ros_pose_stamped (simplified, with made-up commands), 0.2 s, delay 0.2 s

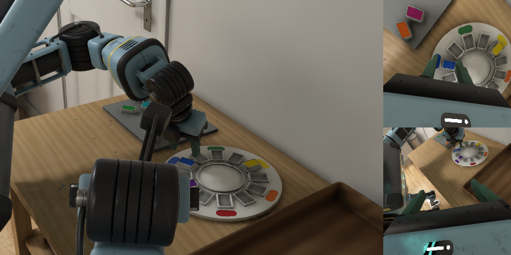R 389 -205 1088, 14 79 -60, 98 -19 -2, 110. L 574 213 876, 28 30 -91, 74 -67 0, 44. Base. Camera 304 -690 1474, 26 83 -50, 96 -26 6
right_pose: {position: {x: 0.3885, y: -0.2048, z: 1.0876}, orientation: {x: -0.693, y: -0.565, z: -0.341, w: 0.291}}
right_gripper: {position: 0.1100}
left_pose: {position: {x: 0.5736, y: 0.2129, z: 0.8761}, orientation: {x: -0.894, y: -0.397, z: -0.191, w: 0.084}}
left_gripper: {position: 0.0439}
base: {forward: 0.0000, left: 0.0000, turn_left: 0.000}

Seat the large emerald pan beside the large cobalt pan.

right_pose: {position: {x: 0.3884, y: -0.2044, z: 1.0876}, orientation: {x: -0.693, y: -0.565, z: -0.341, w: 0.290}}
left_pose: {position: {x: 0.5483, y: 0.2907, z: 0.8959}, orientation: {x: -0.878, y: -0.430, z: -0.189, w: 0.091}}
left_gripper: {position: 0.0469}
base: {forward: 0.0000, left: 0.0001, turn_left: 0.000}
